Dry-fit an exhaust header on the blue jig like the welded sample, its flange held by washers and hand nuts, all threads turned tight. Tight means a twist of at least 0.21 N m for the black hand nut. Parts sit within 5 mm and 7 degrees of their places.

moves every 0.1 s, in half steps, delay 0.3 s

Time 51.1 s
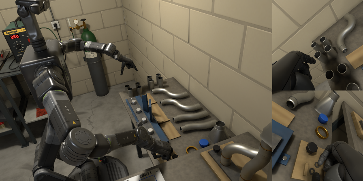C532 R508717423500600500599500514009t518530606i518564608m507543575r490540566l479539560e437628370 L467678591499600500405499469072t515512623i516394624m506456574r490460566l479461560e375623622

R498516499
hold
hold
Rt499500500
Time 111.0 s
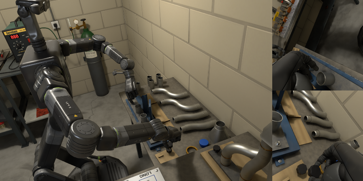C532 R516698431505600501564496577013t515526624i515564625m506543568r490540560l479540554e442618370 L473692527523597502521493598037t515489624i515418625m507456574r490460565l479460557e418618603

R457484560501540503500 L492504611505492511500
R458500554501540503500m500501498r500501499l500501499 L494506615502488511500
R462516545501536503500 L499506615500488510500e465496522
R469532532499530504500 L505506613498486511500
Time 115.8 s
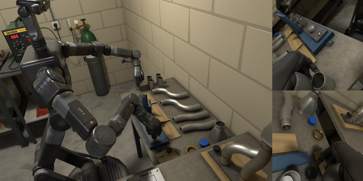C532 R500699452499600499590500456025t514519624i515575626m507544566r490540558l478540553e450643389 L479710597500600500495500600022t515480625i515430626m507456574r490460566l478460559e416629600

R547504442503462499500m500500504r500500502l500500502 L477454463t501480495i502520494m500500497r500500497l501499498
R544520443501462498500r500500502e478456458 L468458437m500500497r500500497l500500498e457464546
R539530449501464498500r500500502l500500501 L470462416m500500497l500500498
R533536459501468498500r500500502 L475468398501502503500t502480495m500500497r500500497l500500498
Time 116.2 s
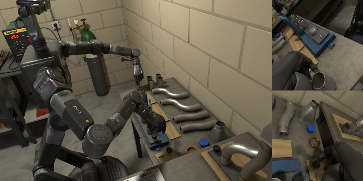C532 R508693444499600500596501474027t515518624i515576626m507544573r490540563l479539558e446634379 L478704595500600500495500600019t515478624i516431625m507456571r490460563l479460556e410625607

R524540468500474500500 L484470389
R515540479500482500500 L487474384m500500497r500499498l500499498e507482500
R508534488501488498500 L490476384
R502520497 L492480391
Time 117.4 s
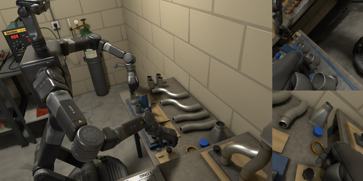C532 R517706433500600500600500505027t515518624i515576626m507544574r490540566l478539560e443631375 L472693542500600500495500600020t515478624i515431625m507455563r490458557l478458551e414618607

hold
hold
L497498501
L498502499
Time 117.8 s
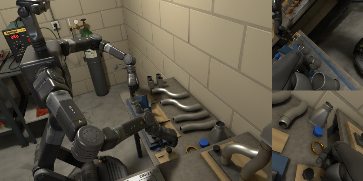C532 R517706433500600500600500505027t515518624i515576626m507544574r490540566l478539560e443631375 L472693541500600500495500600020t515478624i515431625m507455563r490458556l478458551e414618606

L499504497502500501500
L499506497
L498508499502500501500
L497510501
L497510501
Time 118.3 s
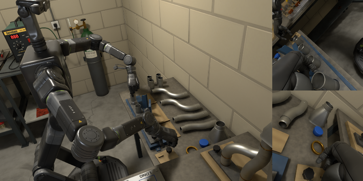C532 R517706433500600500600500505027t515518624i515576626m507544574r490540566l478539560e443631375 L472694541499600501495499600020t515478624i515431625m507455563r490458556l478458551e415619606

L497508501499500502500
L499506502501500503500
L501506503501500503500
L502508501501500506500
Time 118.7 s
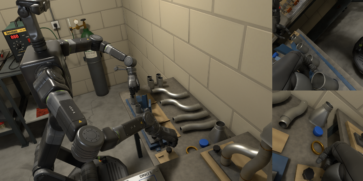C532 R517706433500600500600500505027t515518624i515576626m507544574r490540566l478539560e443631375 L472697540499600501495499600020t515478624i515431625m507455563r490458556l478458551e415620605

L500508500501500506500
L500508500501500506500
L499508502501500506500
L499508502
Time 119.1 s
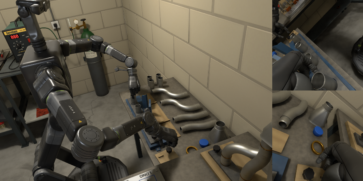C532 R517706433500600500600500505027t515518624i515576626m507544574r490540566l478539560e443631375 L472699540495600501495498600020t515478624i515431625m507455563r490458556l478458551e417621603

L500508500
L499508502
L497506501499500497500
L496506502
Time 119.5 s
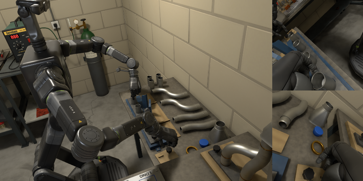C532 R517706433500600500600500505027t515518624i515576626m507544574r490540566l478539560e443631375 L472701540492600502495498600020t515478624i515431625m507455563r490458556l478458551e418623602

L496506502499500494500
L494508501498500492500
L494506501498500492500e493498507
L494504501499500494500t500480495r500499499
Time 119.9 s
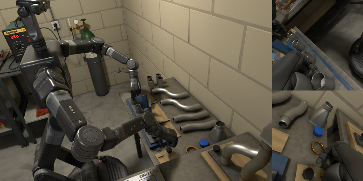C532 R517706433500600500600500505027t515518624i515576626m507544574r490540566l478539560e443631375 L472702540493600502495498600020t515478624i515432625m507455563r490458556l478458551e417624602

hold
hold
R497514501t500503500i500496500 L497500501t500485496i503515496
R497530501t500505500i500494500 Lt500495499i501505499
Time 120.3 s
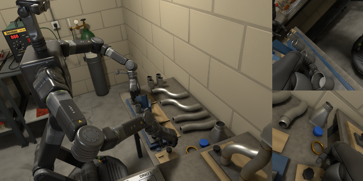C532 R517706433500600500600500505027t515518624i515576626m507544574r490540566l478539560e443631375 L472704540498600501495499600020t515478624i515432625m507455563r490458556l478458551e416624603

R494538501i500494499 Lt501500500i500499500
R496532502t500504500i500493499 L499496502t501501500
R497518501t500504500i500494500 L499486502t501501500i500498500
Ri500496500 L499472502t500502500i500498500
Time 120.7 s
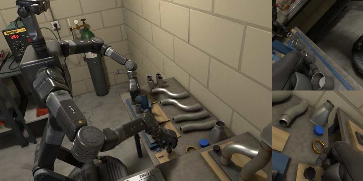C532 R517710433500600500600500505021t515521624i515572626m507544574r490540566l478539560e443633376 L472704540498600501495499600021t514479624i515431625m507455563r490457556l478458551e416624603

R497498501t500504500i500502500 L498456503t500505500i500494500m500501502r500501502l500501501
R496494502t501505499i501495499m500500499 L497444508t500507500i500492500m500501506l501503503
R497484501t501510498i502489497m500500497r500500497l501500497 L496434524501496498500t500504500m500502507r500502506l500501504
R498468503t501513496i502483495 L494432544501494498500m500501507r500501504l500501503e474458531
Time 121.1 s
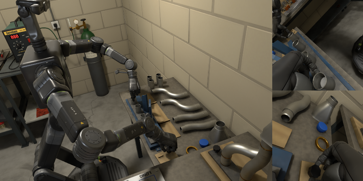C532 R517714433500600500600500505016t515524624i515567626m507544574r490540566l478539560e443634377 L472700541498600501495499600024t515481624i515428625m507455563r490457556l478458551e416621604

R490452510498498499500m500500497r500500497 L493426563501494498500m500500506r500502504l500500506e462452537
R481442521499494497500t501515496i502484496m500500497r500500497l501500497 L494422569500496500500r500500505
R466436535498486492500m500500497 L499416569
R456432550499478484500t502516496m500500497r500500497 L502414564
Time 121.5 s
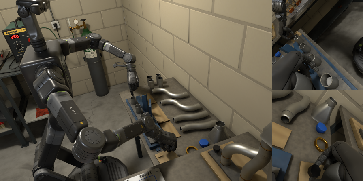C532 R517710433500600500600500505014t515526624i515565625m507544572r490540563l479539557e443632376 L471688546499600502492498600032t515486624i515421625m507457571r490459561l478460555e411613610

R449434564498470482500i503484495m500500497r500501497l500500498 L505412559500502500500
R446438575498466482500t502517496m500500497l500500498 L507414553499506502500r500500501e490462508
R445444584500466483500i502484495m500500497r500501498l500500498 L506422548499506502500
R445450588499466484500m500500497r500501498l500501498 L506432541499504502500
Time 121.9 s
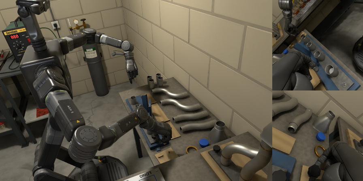C532 R510698441508600499598492516014t515526624i515565625m507544568r490540560l479539555e441628372 L472671560499600502491498600032t515486624i515421625m507457574r490459565l478460559e404607615

R446458594497464486500e519516518 L503446534
R448462598499464487500m500501498 L502458528500502500500
R448468600498464492500r499501499l500501499 L500476517
R451472600497466493500 L498488506
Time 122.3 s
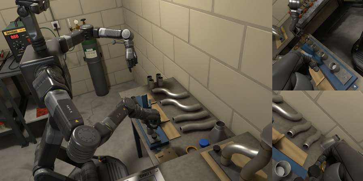C532 R500687457519598501590482539014t515526624i515565625m507544564r490541557l479540552e442630374 L473657569499600501494499600032t515486624i515421625m507457574r490460566l478460559e403601616

R453478604498468496500 L497496501
R457482606497470501500r500502499l500501500e547534569
R458488607495470504500
R460492608494470505500
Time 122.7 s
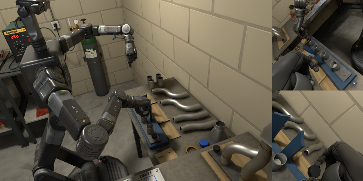C532 R490681477525597505577477559014t515526624i515565625m507545563r490542556l478541551e449637383 L473652572499600501495499600032t515486624i515421625m507457574r490460566l478460559e403600616

R462500609494472508500
R463504608495476511500
R465508607495478514500e540514605
R468512607494480515500
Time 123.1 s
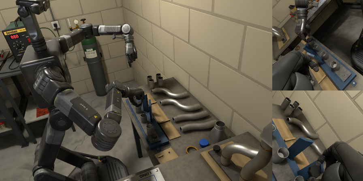C532 R482679499521598506564481575014t515526624i515565625m507545563r490543556l478542551e459643401 L473652572499600501495499600032t515486624i515421625m507457574r490460566l478460559e403600616

R470518608493480517500
R471522606493482517500
R474528606494486515500
R476536602495492511500
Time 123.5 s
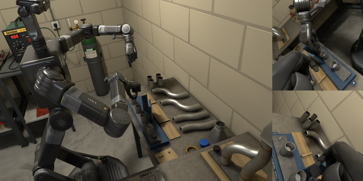C532 R475682521511599504553491584014t515526624i515565625m507545563r490543556l478542551e465646422 L473652572499600501495499600032t515486624i515421625m507457574r490460566l478460559e403600616

R477542593497496508500e488512596
R478546582e482514582
R486548563e479516563
R488548545e477518545
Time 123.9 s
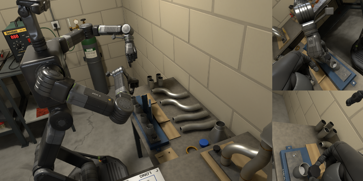C532 R470689542501600500546500589014t515526624i515565625m507545563r490543556l478542551e465648444 L473652572499600501495499600032t515486624i515421625m507457574r490460566l478460559e403600616

R494540527
R495532514
R498520503
hold
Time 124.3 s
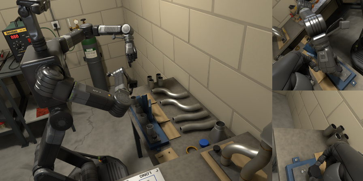C532 R467698555499600499546501589014t515526624i515565625m507545563r490543556l478542551e461651454 L473652572499600501495499600032t515486624i515421625m507457574r490460566l478460559e403600616

R499498497501500498500
hold
hold
hold
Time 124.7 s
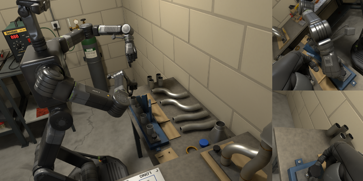C532 R467702556500600500546500589014t515526624i515565625m507545563r490543556l478542551e460652455 L473652572499600501495499600032t515486624i515421625m507457574r490460566l478460559e403600616

hold
R499498494 L499498494
hold
R501496496
R499496497
L499498497
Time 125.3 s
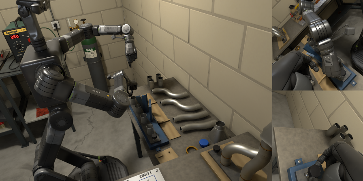C532 R467702555500600500546500589014t515526624i515565625m507545563r490543556l478542551e460652454 L473653572499600501495499600032t515486624i515421625m507457574r490460566l478460559e403600616

hold
R499500497
R501502498501500503500
R503506499
R500508500
R498508499
